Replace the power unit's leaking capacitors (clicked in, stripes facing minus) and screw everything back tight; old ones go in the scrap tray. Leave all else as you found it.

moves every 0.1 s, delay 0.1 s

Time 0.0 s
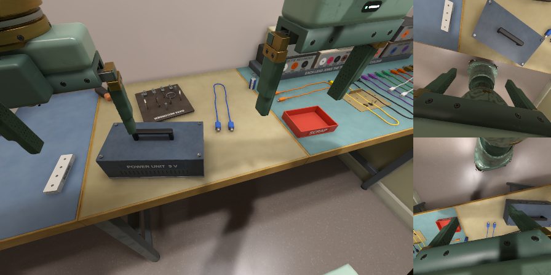C548 R534542296500600500404500471110e601514299 L459549286500600500596500530110e395507254 E483548

hold
E510497
E532491
E556484
E567481
E556484
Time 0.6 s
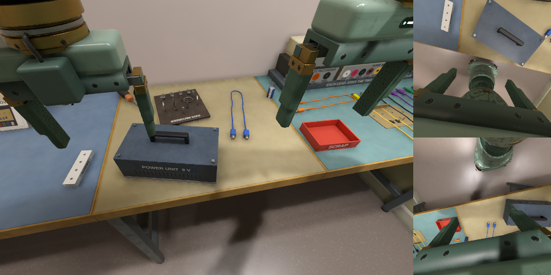C546 R543543290500600500401500484110e610515285 L467550290500600500599500516110e400508268 E491546

hold
hold
hold
hold
hold
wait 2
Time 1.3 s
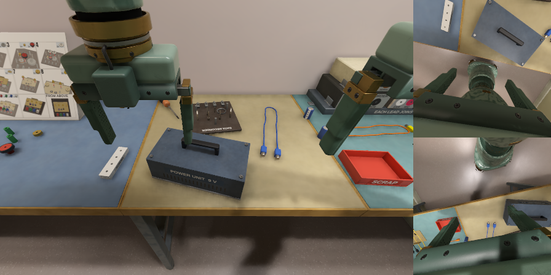C543 R553544283500600500400500500110e618516266 L478551294500600500600500501110e408509283 E500543

B501500499
B504499495
R500500500 L500500500 B508499490
B512498486
B515498482
B518497478
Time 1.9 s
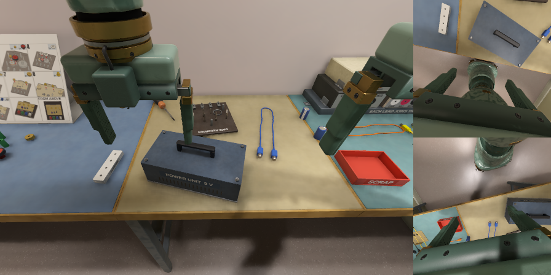C543 R553544283500600500400500500110e618516267 L478551295500600500600500501110e408509283 E500543

B521497475
B523496473
B524496472
B524496471
B523496471
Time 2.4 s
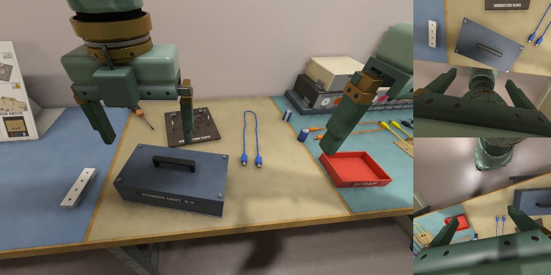C543 R553544283500600500400500500110e618516266 L478551294500600500600500501110e408509283 E500543

L500499499 B522496473
B521497475
R500499499 B519497478
B516497481
B512498485
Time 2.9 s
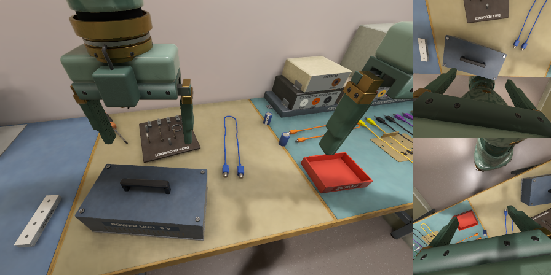C543 R553544283500600500400500500110e619516266 L478551294500600500600500501110e409509285 E500543

B508499490
B504500495
hold
hold
hold
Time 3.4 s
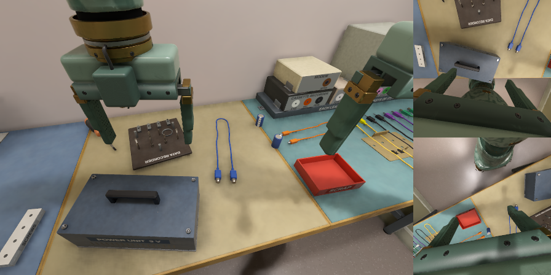C543 R553544283500600500400500500110e618516266 L478551294500600500600500501110e408509283 E500543

hold
L499500500500499500460
L495501504500492500460
L490502509500483500460
L483504515500472500479
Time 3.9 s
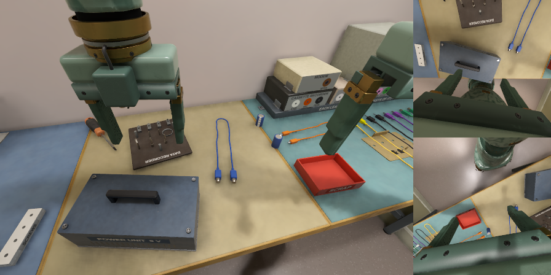C543 R553544283500600500400500500110e618516266 L477551295500600500600500505071e408509283 E500543

R499499501500501500460 L478506519500464500500
R495498505500506503460 L475507522500460500500
R490495512500512506460 L475507522500459500500
R483492521499520509486 L476507522500459500500
R477490529497527512500 L476507522501459501500
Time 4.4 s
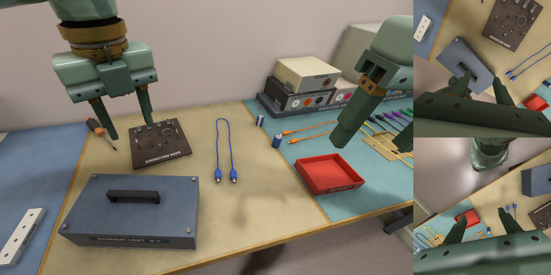C543 R551543285496600500400496508070e617517268 L466554305501600499578500563050e400514281 E500543

R474489533495531515500 L475507522501459501500
R473488533494532515500 L475507522500460500500
R473487533493532515500 L475507522500460500500
R473487534491532515500 L475507522500459500500
R474487534489531516500 L476507522501459500500
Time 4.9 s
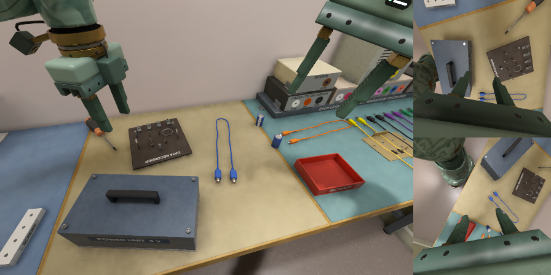C543 R538538302472596499422478559060e610522277 L453558317500600499515500599050e395518279 E500543

R474487534488530516500 L476507522501459501500
R473486534486530515500e479515518 L475506522500459501500
R473486533484529515500e477516518 L475506522500459500500
R474487533483527515500 L476507522500460500500
R476487530484524514500 L476507522501460500500
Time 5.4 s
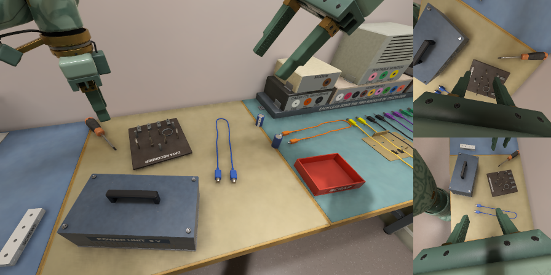C543 R524531320447585499471483594060e600529286 L440562329500600499443501582050e392523278 E500543

R482490522488518511500 L476507522501459501500
R489493513492511507500 L475506522500459501500
R495497506496505503500 L476507522500460500500e503511505
L476507522501460500500
L476507521501459501500
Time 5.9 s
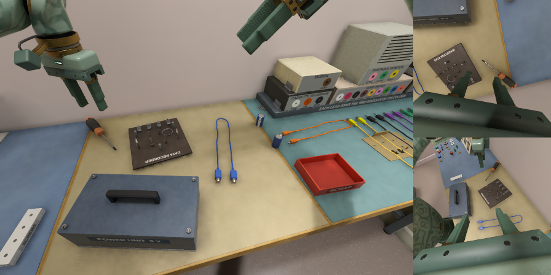C543 R517527330434575500500501600060e592532291 L427566341501600499403501523050e393527280 E500543

L476507521500459501500
L476508522500459500500
L477512522500460500500
L478523520501463501500
R500499499 L482534517501469501500
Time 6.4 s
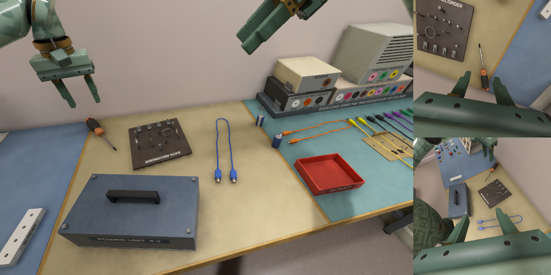C543 R516528330434575500501500600060e592532291 L415571352501600499413500450050e397531284 E500543

L488539511501481501500
L496538504501492500500
L500528500
L500516499
L501506500500501500500
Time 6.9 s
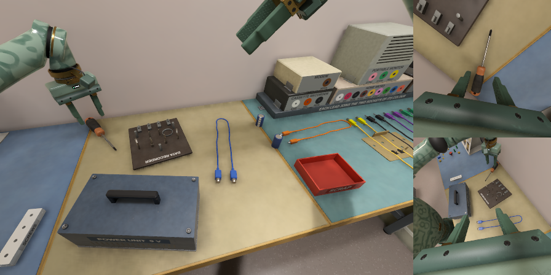C543 R516528330434575500500500600060e592532291 L409589357500600500433500426050e398541286 E500543

hold
hold
L500499499
hold
hold
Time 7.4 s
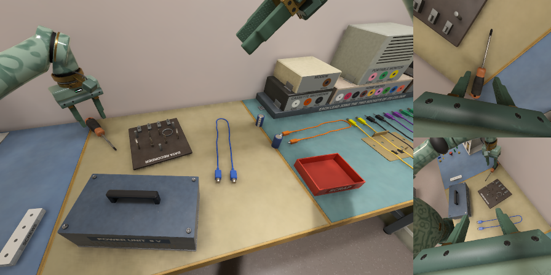C543 R516528330434575500500500600060e592532291 L409591357500600500432500427050e399542286 E500543

R500499499 L500499499
hold
R500498498
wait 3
L500504500500500500496
L499511501500500500492
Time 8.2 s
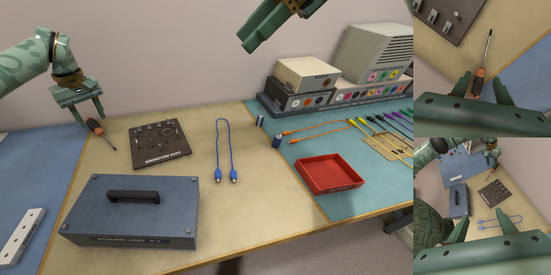C543 R516527330434575500500500600060e592532291 L409591357500600500432500427050e398542286 E500543

L498519503
L498524504
L499525502
L500523500
L500517499
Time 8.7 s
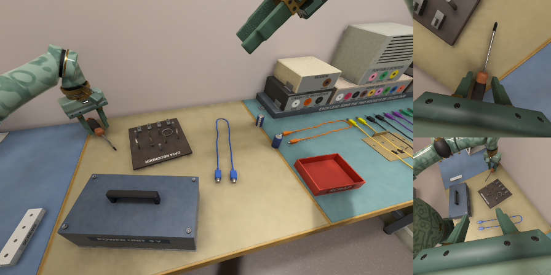C543 R516527330434575500500500600060e592532291 L409602358500600499432500427042e400547287 E500543

L500511500
L500505499
hold
hold
L500499500500500500460
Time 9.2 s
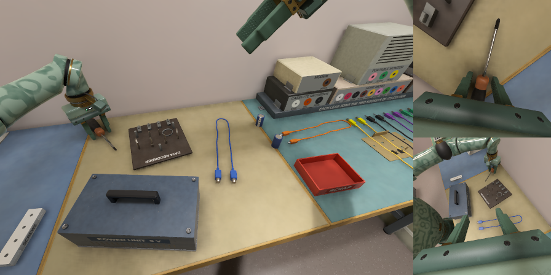C543 R516527330434575500500500600060e592532291 L409606358500600500432500427042e400550287 E500543

L500499500500500500460
L500499500500500500460
hold
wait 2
L500492499
L500482499
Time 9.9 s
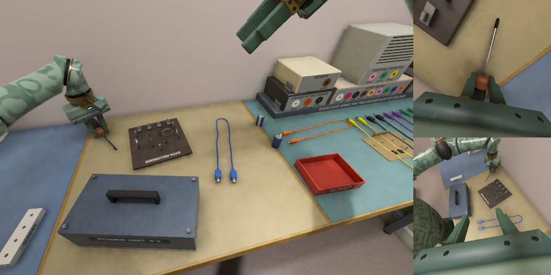C543 R516527330434575500500500600060e592532291 L408606358500600500432500427026e400550287 E500543

L500467499
L500456499
L501447499500501500500
L504444498500503499500
L514447495500510497500
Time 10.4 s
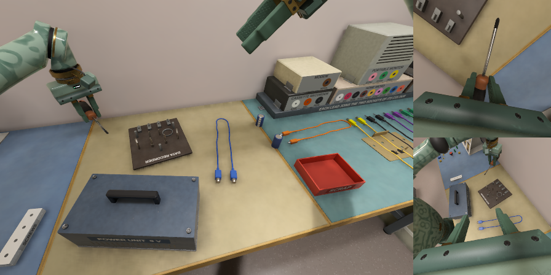C543 R516527330434575500500500600060e592532291 L409586358500600500431500427026e400541287 E500543

L526453491501520494500
L538467487502529491500e497490497
L545480485503534488500
L548488484505537487500
L549490484506537487500
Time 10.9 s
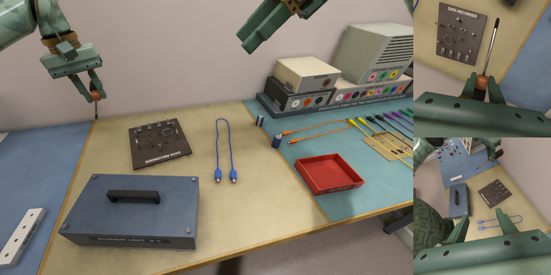C543 R516527330434575500500500600060e592532291 L423568354512599500410511458026e400532286 E500543

L549491483508536487500
L549490484510536487500
L549490484512536487500
L549490484513535487500
L549490484514534487500
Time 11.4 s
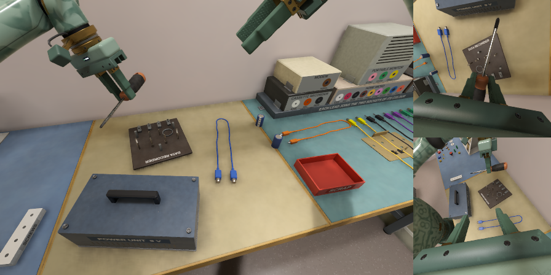C543 R516527330434575500500500600060e592532291 L451563345536593500411534531026e398535286 E500543

L549490484516534487500
L549490483518533487500
L549489483519532487500
L549489484520531487500
L548489485521530487500
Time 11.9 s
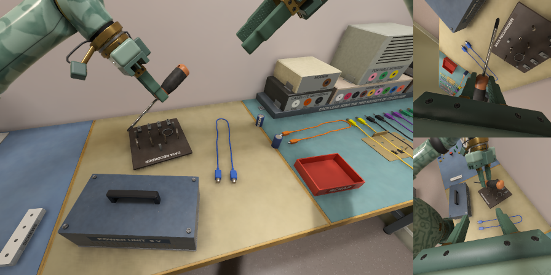C543 R516527330434575500500500600060e592532291 L476558337555583500455530584026e402541288 E500543

L546489485522528487500e514518507
L542490486521525488500
L530492489516518491500
L518495493510510494500
L508498496504504497500
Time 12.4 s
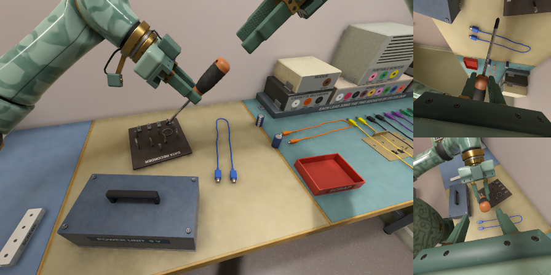C543 R516527330434575500500500600060e592531291 L496553331570572500498502600026e408547291 E500543

L503498499
hold
L500499500500500500500
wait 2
B500500501
B498499508
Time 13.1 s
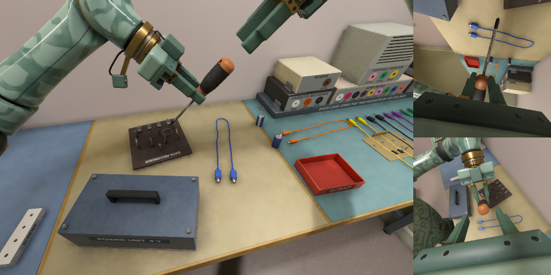C543 R516527330434575500500500600060e592532291 L498553330571571500500500600026e409548292 E500543

B494498521
L499499498 B490496537
B486494551
B483492562
B481491569
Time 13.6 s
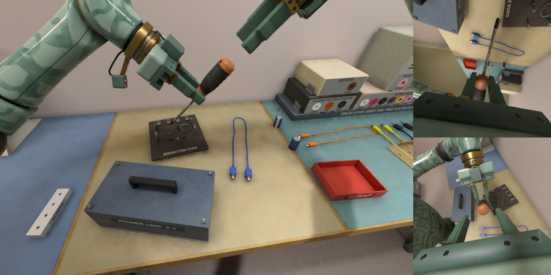C543 R516527330434575500500500600060e594532289 L498553330571571500500500600026e411548295 E500543

B480490573
B480490574
B481491572
B483492565
B485493554
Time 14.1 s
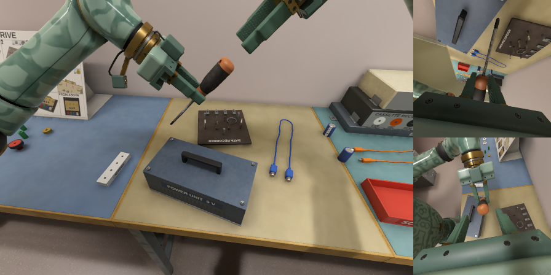C543 R516527330434575500500500600060e594532290 L498553330571571500500500600026e411548295 E500543

R501500500 B488495541
B492497527
B497499512
hold
R501500500500500501500
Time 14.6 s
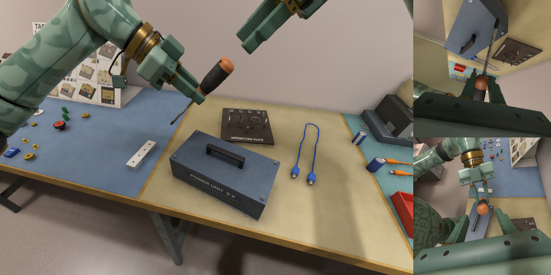C543 R516527330434575500500500600060e592532291 L498553330571571500500500600026e409548292 E500543

hold
hold
hold
hold
R497505499
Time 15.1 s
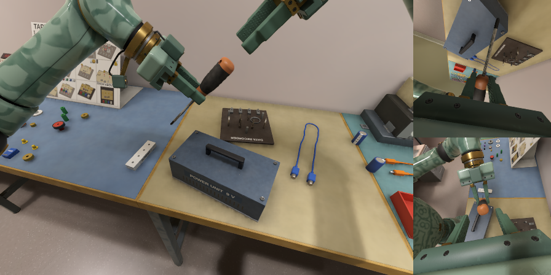C543 R516527330434575500500500600060e592532291 L498553330571571500500500600026e409548292 E500543

R493512499500500500488
R488519499
R484524500
R481525500
R480524499
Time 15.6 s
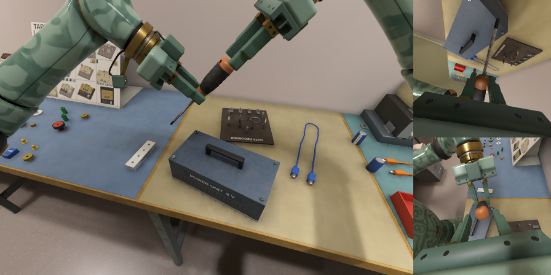C543 R511536330434575500500500600048e591537292 L498553330571571500500500600026e409548292 E500543

R480522499
R480521499
R485516499
R490511499
hold
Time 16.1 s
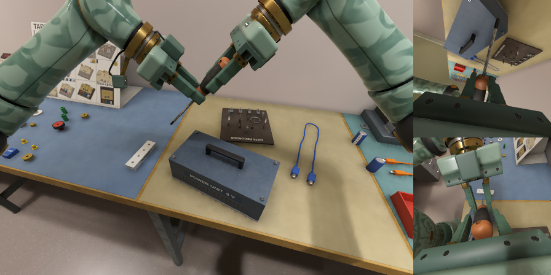C543 R502546330433575500500500600048e587545294 L498553330571571500500500600026e409548292 E500543

R499501499
hold
R500499500500500499460
R500499500500500499460
R500499499500500500467
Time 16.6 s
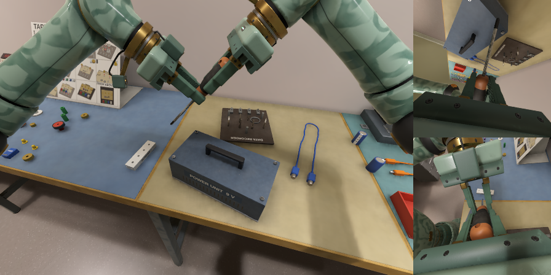C543 R501547330434575500500500600033e586545294 L498553330571571500500500600026e409548292 E500543

hold
hold
hold
L500499499500500500524
hold
hold
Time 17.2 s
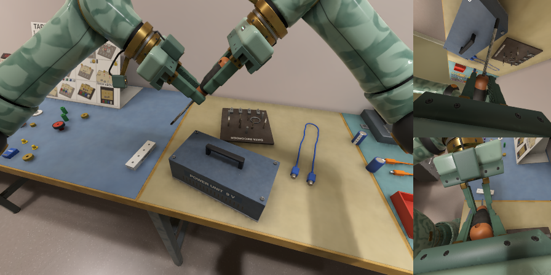C543 R501547330434575500500500600032e586545294 L498553330571571500500500600026e409548292 E500543

hold
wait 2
L499499499
L495495499
L489489500
L480479500
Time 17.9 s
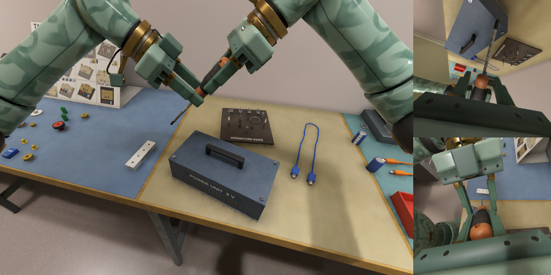C543 R501547330434575500500500600032e586545294 L497552330571571500500500600050e409548292 E500543

L471472498500500501500
L461472495500500504500
R500499498 L454478491500500507500
R504498493496505497500 L449487486500500511500
R508496487491512493500 L447495482500500515500
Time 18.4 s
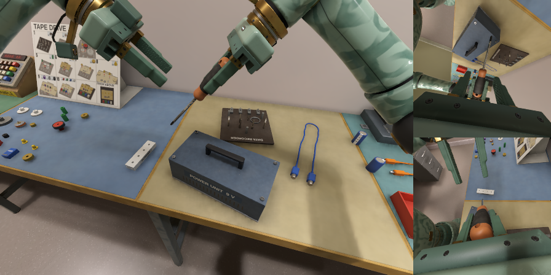C543 R501547330434575500501501600032e586545294 L478540328566575500500500600050e400539287 E500543

R513494478486519490500 L446499480500500517500
R517492472482524487500e505485498 L446500479500501517500
R519491470481527486500 L445501479500501518500
R519490470482529485500 L445501479500500518500
R519491470484530485500 L445500479500500518500
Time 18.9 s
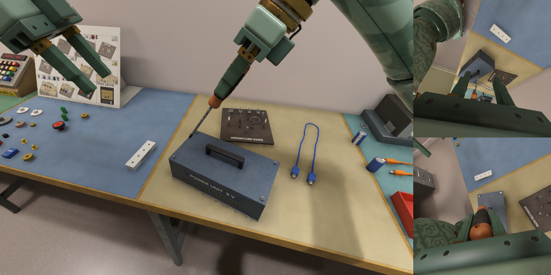C543 R509544318451587500542523588032e589539293 L450539318542591500500500600050e386528275 E500543

R519491470486531485500 L445499479500500518500
R520490470488531485500 L445499479499500518500
R520490470489532485500 L445499480499500518500
R519490470491533486500 L450499482500500516500
R519490470493533486500 L457499484500500514500
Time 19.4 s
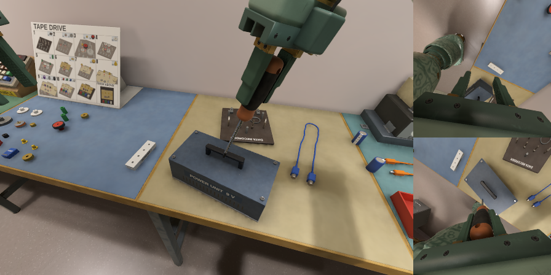C543 R518540304473596500584523550032e591527290 L424539308516599500500500600050e377520259 E500543

R520491469494533485500e505470489 L470500488500500511500
R519495471495532486500e507467484 L482500493500500507500
R515508478498525489500e508482489 L491499497
R509521486499516493500
R505523494499508497500
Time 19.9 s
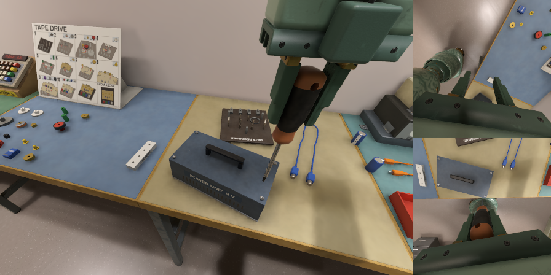C543 R528540290498600501600502493032e594514285 L410539304501600500500500600050e373517251 E500543

R502516498
R500507499
hold
L500500499
hold
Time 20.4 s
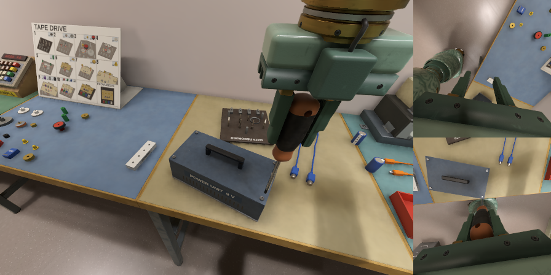C543 R528546288499600500599501488032e595519286 L410539304501600500500500600050e373517251 E500543

R500499499
hold
R500501500500506500500
R501504502500516499500
R501506502500530499500e502504501
R501506501500543500500e502505501
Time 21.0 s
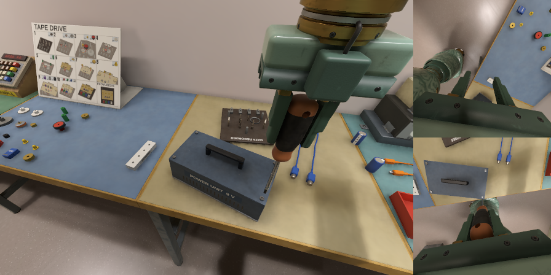C543 R528546289499600500598501482032e595520287 L410539303501600500500500600050e373517251 E500543

R501504500500551500500e502505501
R500503499500553500500e499505502
R500503499500554500500e500501500
R500504499500554500500
R500503499499548500500e502502500
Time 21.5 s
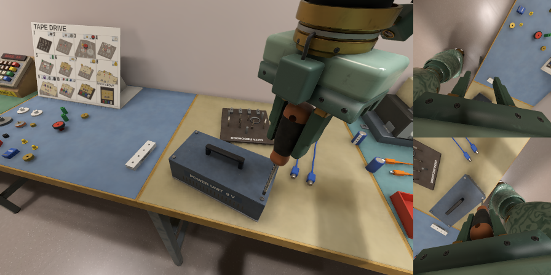C543 R529549289500600500546500411032e595521287 L410539303500600500500500600050e373516251 E500543

R500502499499538500500
R500501499500525500500
hold
R500500499500503500500
hold
